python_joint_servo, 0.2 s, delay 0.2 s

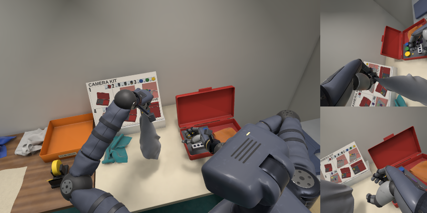R joints 87 48 -103 138 8 -80 168, 516 -84 202, 58 67 -47, 75 -66 0, 40, tips 15 20 124, 21 74 125, 4 75 125, -13 75 122, -28 76 110. L joints 96 34 -58 96 76 -77 -5, 592 85 398, 42 6 -90, -49 86 -17, 0, tips 13 -50 122, 23 -53 127, 2 -49 126, -13 -47 122, -28 -49 109. Torso joints 648. Base. Camera -77 249 977, 72 -26 -64, -39 -92 -7
right.servo_j([1.512, 0.831, -1.790, 2.401, 0.145, -1.400, 2.926])
right.gripper.move(0.040)
right.move_thumb(0.015, 0.020, 0.124)
right.move_index(0.021, 0.074, 0.125)
right.move_middle(0.004, 0.075, 0.125)
right.move_ring(-0.013, 0.075, 0.122)
right.move_little(-0.028, 0.076, 0.110)
left.servo_j([1.669, 0.600, -1.017, 1.681, 1.335, -1.345, -0.085])
left.gripper.move(0.000)
left.move_thumb(0.013, -0.050, 0.122)
left.move_index(0.023, -0.053, 0.127)
left.move_middle(0.002, -0.049, 0.126)
left.move_ring(-0.013, -0.047, 0.122)
left.move_little(-0.028, -0.049, 0.109)
torso.move(0.648)
base.move(0.000, 0.000, 0.000)

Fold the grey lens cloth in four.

right.move_middle(0.004, 0.074, 0.125)
right.move_ring(-0.013, 0.074, 0.122)
right.move_little(-0.028, 0.077, 0.110)
left.servo_j([1.630, 0.624, -0.971, 1.665, 1.450, -1.302, -0.387])
left.move_thumb(0.019, -0.077, 0.106)
left.move_index(0.018, -0.030, 0.115)
left.move_middle(0.005, -0.040, 0.120)
left.move_ring(-0.013, -0.048, 0.122)
